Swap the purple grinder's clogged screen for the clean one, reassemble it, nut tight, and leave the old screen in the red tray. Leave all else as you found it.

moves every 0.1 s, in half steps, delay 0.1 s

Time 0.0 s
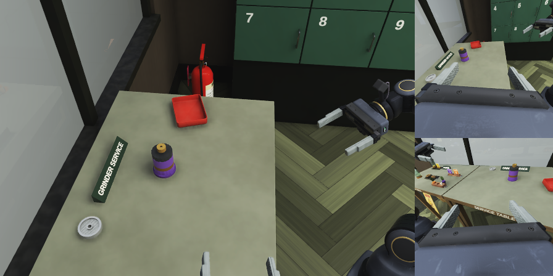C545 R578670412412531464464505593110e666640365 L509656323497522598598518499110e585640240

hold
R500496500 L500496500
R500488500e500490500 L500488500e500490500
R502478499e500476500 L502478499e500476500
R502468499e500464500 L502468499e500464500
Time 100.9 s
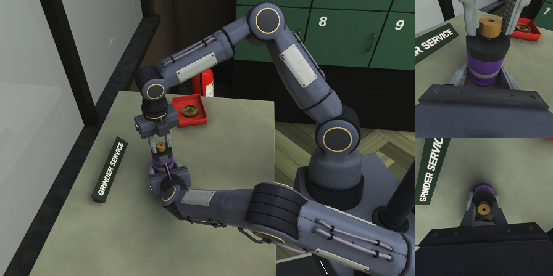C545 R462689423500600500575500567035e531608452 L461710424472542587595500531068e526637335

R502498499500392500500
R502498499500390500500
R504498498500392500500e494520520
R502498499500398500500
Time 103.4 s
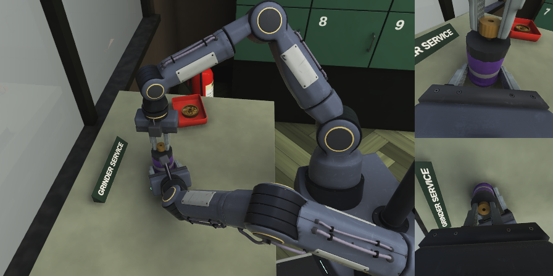C545 R462689423500600500597500475025e532604447 L461710424472542587595499531068e526637335

R501498497500606500500
R501498497501610502500
R501498497502608499500
R501498497500608500500
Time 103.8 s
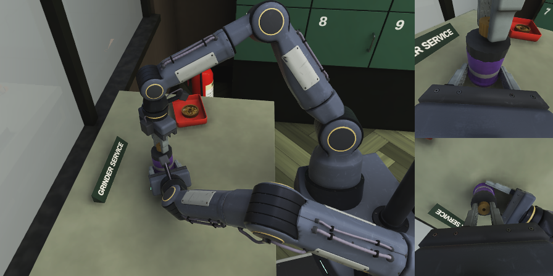C545 R462689423500600500551500414025e532602443 L461710424472542587595499531068e526637335

R501498497500608500500e498496486
R502498499500608500500
R502498499500608500500
R502498499500608500500
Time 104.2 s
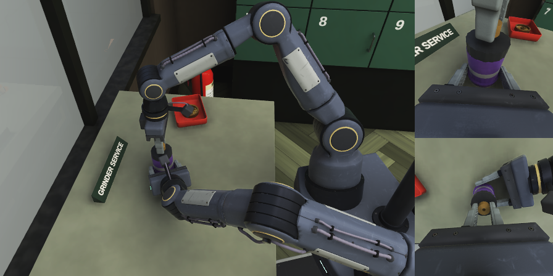C545 R462689423500600500476500403025e533600440 L461710424472542587595500531068e526637335

R502498499500608500500
R502498499500610500500
R502498499500608500500
R502498499500608500500
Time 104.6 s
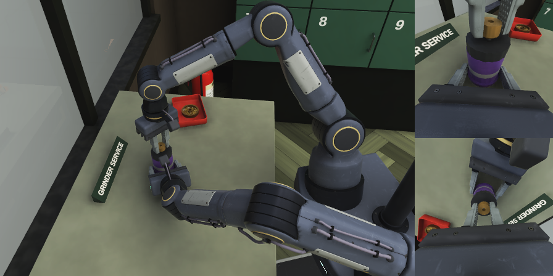C545 R462689423500600500415500448025e533599435 L461710424472542587595500531068e526637335

R502498499500608500500
R503498501500608500500e497498484
R503498501500608500500
R503498501500608500500
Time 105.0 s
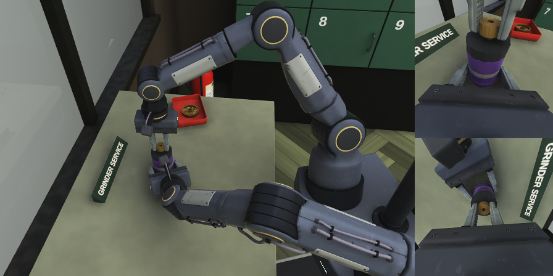C545 R462689423500600500403500524025e533598431 L461710425472542587595500531068e526637335

R502498499500608500500
R504498498500608500500
R504498498500606500500
R504498498500600500510
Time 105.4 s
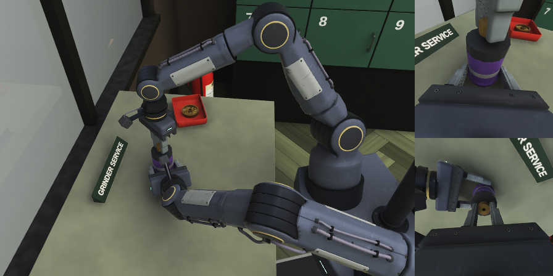C545 R461689423500600500447500585025e533597426 L461710425472542587595500531068e526637335

R504498498500566500500
hold
R504498498500504500500
hold
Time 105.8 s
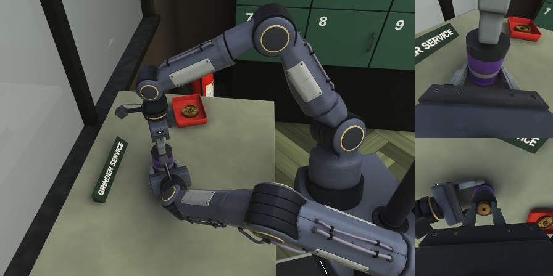C545 R462689423500600500474500597035e533596424 L461710425472542587595500531068e526637335

hold
hold
hold
R502498499500456500500
R502498499500412500500e499506527
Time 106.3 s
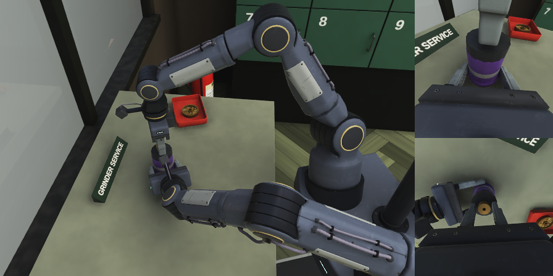C545 R462689423500600500464500593035e533596424 L461710425472542587595500531068e526637335

R502498499500394500500
R502498499500394500500
R504498498500392500500
R502498499500392500500
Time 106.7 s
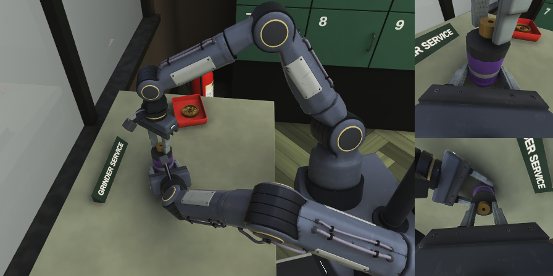C545 R462689423500600500409500541035e533597430 L461710424472542587595500531068e526637335

R502498499500394500500
R501498497500392500500
R504498498500392500500
R502498499500392500500
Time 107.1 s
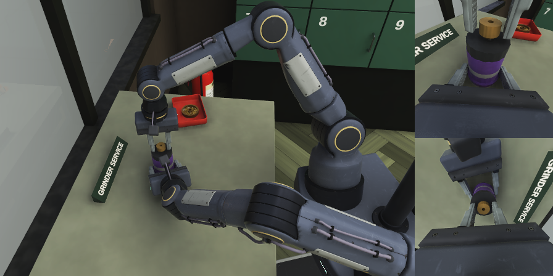C545 R462689423500600500406500466035e533598434 L461710424472542587595500531068e526637335

R502498499500390500500
R501500497500390500500
R504500498500394500500e495512524
R504498498500390500500
